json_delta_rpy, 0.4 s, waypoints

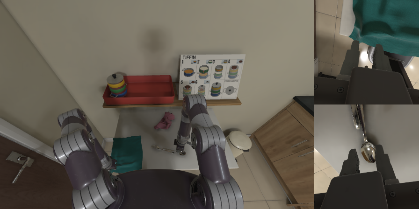R 364 -164 76, 0 0 -100, 97 -24 0, 30. L 235 310 62, 5 3 -100, 11 -99 -3, 26. Base. Head 0 48. Camera 22 2 960, 67 0 -74, 0 -100 0

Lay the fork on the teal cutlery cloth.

{"right": {"position": {"x": 0.0, "y": -0.2, "z": 0.0}}, "left": {"position": {"x": 28.0, "y": -33.2, "z": 34.5}, "rotation": {"roll": -2.1, "pitch": 3.3, "yaw": -20.2}, "grip": 0.31}}
